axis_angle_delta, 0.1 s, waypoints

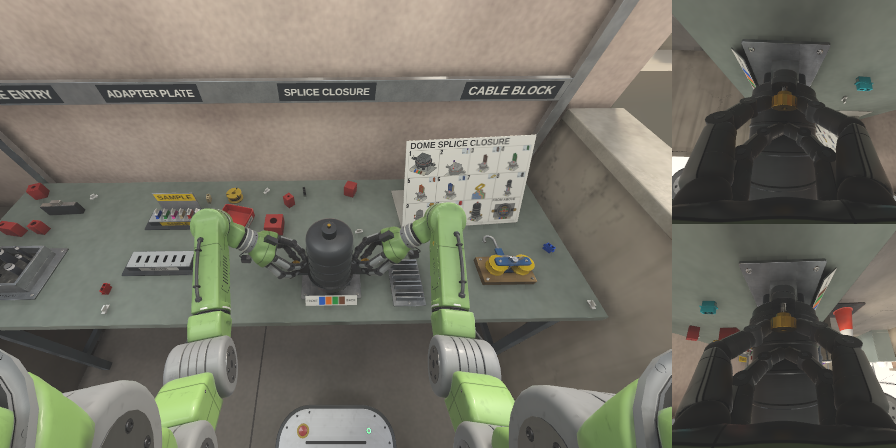R 510 -70 918, -2 72 -70, -100 -2 0, 21, tips 18 -19 146, 18 19 147, -18 6 146, -18 -5 146. L 507 102 909, 0 -73 -68, 100 1 -1, 22, tips 18 19 146, 18 -19 147, -18 -5 146, -18 6 146. Base. Head 0 52. Camera 109 0 1600, 61 0 -79, 0 -100 0

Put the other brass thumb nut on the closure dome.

right position: 0.0 0.0 0.0; rotation: -0.66 -0.30 0.68 0.7; gripper: 0.6; thumb: 0.0 1.0 -0.3; index: 0.1 -1.4 -0.5; middle: 0.0 -1.2 -0.6; ring: 0.0 1.2 -0.6
left position: 0.0 -0.1 -0.3; rotation: -0.91 -0.05 0.42 0.1; gripper: 0.7; thumb: 0.0 -0.9 -0.4; index: -0.1 1.3 -0.5; middle: 0.0 1.3 -0.6; ring: 0.0 -1.2 -0.6
base: 0.0 0.0 0.0
head: 0.8 0.0
